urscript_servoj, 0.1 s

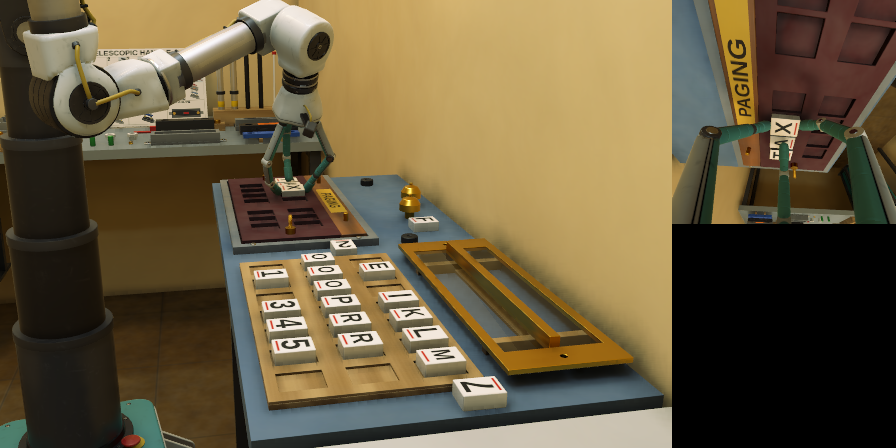R joints 0 -4 -20 109 18 -99 -122, 417 9 35, 4 41 -91, -84 51 19, 39, tips 0 -28 199, 26 16 199, -16 9 197. Torso joints 525. Base. Camera 26 -1263 360, 34 90 -29, 94 -35 0
servoj([0.0048, -0.0639, -0.3540, 1.9023, 0.3204, -1.7326, -2.1256])
rq_move(199)
set_thumb([0.000, -0.028, 0.199])
set_index([0.026, 0.016, 0.199])
set_middle([-0.016, 0.009, 0.197])
set_torso([0.525])
set_base([0.000, 0.000, 0.0000])

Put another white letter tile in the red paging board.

rq_move(221)
set_thumb([0.000, -0.023, 0.198])
set_index([0.020, 0.008, 0.197])
set_middle([-0.017, 0.010, 0.197])
